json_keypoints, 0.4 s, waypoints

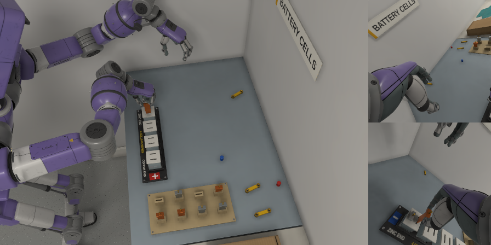R 509 177 143, 1 -4 -100, 100 1 1, 12, tips 16 27 124, 16 63 126, 7 45 63, -10 43 56. L 644 271 291, 0 0 -100, -91 42 0, 59, tips 15 -10 124, 24 -84 125, 7 -84 125, -10 -40 66. Base. Camera 573 -674 1179, 5 58 -82, 99 -14 -4
{"right": {"points": [508.5, 181.8, 263.0, 493.4, 176.5, 143.0, 525.1, 176.7, 143.2], "thumb": [15.7, 27.3, 124.0], "index": [15.8, 63.3, 125.5], "middle": [6.8, 44.6, 63.0], "ring": [-10.0, 43.3, 56.0]}, "left": {"points": [644.2, 270.6, 411.3, 608.8, 287.1, 291.3, 680.1, 254.2, 291.4], "thumb": [14.8, -10.0, 124.3], "index": [23.8, -83.6, 125.4], "middle": [6.5, -83.5, 125.4], "ring": [-9.8, -40.4, 65.7]}, "base": [0.0, 0.0, 0.000]}

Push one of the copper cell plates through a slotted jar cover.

{"right": {"points": [508.6, 181.8, 255.6, 499.4, 176.6, 135.7, 519.4, 176.7, 135.8], "thumb": [17.0, 39.3, 121.0], "index": [17.3, 51.8, 122.3], "middle": [6.8, 44.6, 62.9], "ring": [-10.0, 43.4, 56.0]}, "left": {"points": [644.0, 270.5, 411.3, 608.7, 287.1, 291.2, 680.1, 254.1, 291.4], "thumb": [14.8, -9.7, 124.3], "index": [23.8, -82.9, 125.5], "middle": [6.5, -83.0, 125.4], "ring": [-9.8, -40.4, 65.8]}}
